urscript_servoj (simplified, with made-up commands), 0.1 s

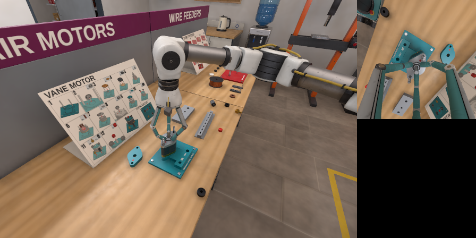R joints 92 36 -80 73 -95 98 -139, 639 -177 950, 0 0 -100, 100 -9 0, 23, tips 0 -18 197, 15 8 197, -16 9 198. Torso joints 310. Base. Camera 442 228 1377, 29 -74 -61, -92 -40 4
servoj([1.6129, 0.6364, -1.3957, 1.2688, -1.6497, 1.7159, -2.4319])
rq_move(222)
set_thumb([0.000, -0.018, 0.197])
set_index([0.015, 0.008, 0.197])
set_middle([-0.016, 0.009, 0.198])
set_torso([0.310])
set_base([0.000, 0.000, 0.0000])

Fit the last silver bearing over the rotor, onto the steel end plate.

servoj([1.6221, 0.6347, -1.3930, 1.2647, -1.6460, 1.7254, -2.4341])
rq_move(196)
set_thumb([0.000, -0.027, 0.200])
set_index([0.024, 0.013, 0.200])
set_middle([-0.024, 0.014, 0.201])
set_base([0.000, 0.000, -0.0001])
